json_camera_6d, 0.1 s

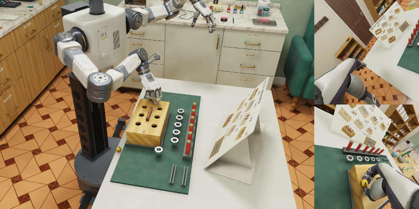R -17 -25 1489, -1 81 58, 61 47 -64, 14, tips 9 33 123, 25 64 125, 6 61 123, -10 43 56, -22 42 51. L 243 -419 1654, -2 81 58, -78 -37 50, 96, tips 15 12 123, 21 -106 124, 4 -106 125, -13 -107 122, -28 -104 102. Base. Camera 1810, 2 -81 -58
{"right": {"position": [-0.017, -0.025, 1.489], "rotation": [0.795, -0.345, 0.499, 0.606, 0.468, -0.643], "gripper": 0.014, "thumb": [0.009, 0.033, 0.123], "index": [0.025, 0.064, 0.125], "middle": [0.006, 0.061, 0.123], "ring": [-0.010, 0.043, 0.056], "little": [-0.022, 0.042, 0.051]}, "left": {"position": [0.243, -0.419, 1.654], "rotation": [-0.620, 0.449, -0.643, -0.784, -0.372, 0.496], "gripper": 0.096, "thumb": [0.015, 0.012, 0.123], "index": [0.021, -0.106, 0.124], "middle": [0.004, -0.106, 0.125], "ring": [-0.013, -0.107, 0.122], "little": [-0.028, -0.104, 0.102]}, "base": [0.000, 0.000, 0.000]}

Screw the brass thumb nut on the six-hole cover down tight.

{"right": {"position": [-0.015, -0.027, 1.491], "rotation": [0.921, -0.210, 0.327, 0.388, 0.538, -0.748], "gripper": 0.000, "thumb": [0.025, 0.048, 0.118], "index": [0.022, 0.054, 0.121], "middle": [0.006, 0.058, 0.122], "ring": [-0.011, 0.043, 0.055], "little": [-0.021, 0.041, 0.052]}, "left": {"position": [0.244, -0.419, 1.655], "rotation": [-0.620, 0.448, -0.644, -0.784, -0.371, 0.497], "gripper": 0.096, "thumb": [0.015, 0.012, 0.123], "index": [0.021, -0.106, 0.124], "middle": [0.004, -0.106, 0.125], "ring": [-0.013, -0.107, 0.122], "little": [-0.028, -0.104, 0.102]}, "base": [0.000, 0.000, 0.000]}
